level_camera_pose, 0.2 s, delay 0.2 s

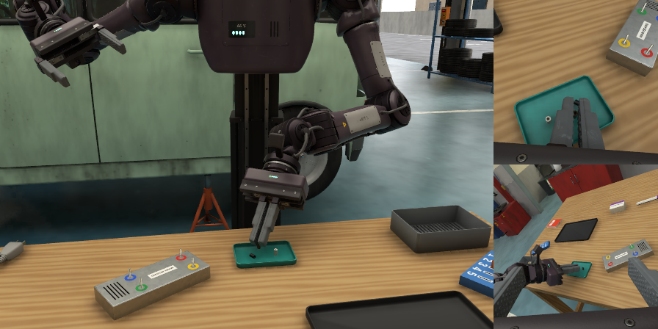R -278 78 824, 70 32 -64, -71 42 -57, 110. L 21 355 685, -30 65 -70, -92 -1 39, 5. Camera 386, 0 31 95, 100 0 0
R431519456570532436429542443110 L505589421470565430408499539005

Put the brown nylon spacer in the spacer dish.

L505591421470565430408499539020
